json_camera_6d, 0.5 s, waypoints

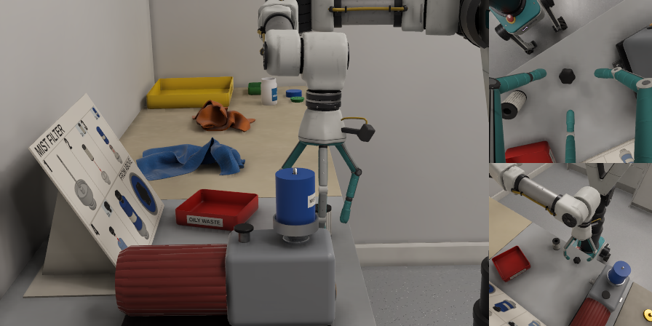R 131 103 1306, -1 97 25, -89 11 -45, 91, tips 0 -52 199, 45 26 199, -45 26 199. Camera 577, -3 -95 -30
{"arm": {"position": [0.131, 0.103, 1.306], "rotation": [0.463, 0.229, -0.856, -0.886, 0.109, -0.450], "gripper": 0.091, "thumb": [0.000, -0.052, 0.199], "index": [0.045, 0.026, 0.199], "middle": [-0.045, 0.026, 0.199]}}

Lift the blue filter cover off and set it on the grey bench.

{"arm": {"position": [0.109, -0.009, 1.205], "rotation": [0.349, 0.104, -0.931, -0.919, -0.157, -0.362], "gripper": 0.091, "thumb": [0.000, -0.053, 0.199], "index": [0.045, 0.026, 0.199], "middle": [-0.045, 0.026, 0.199]}}
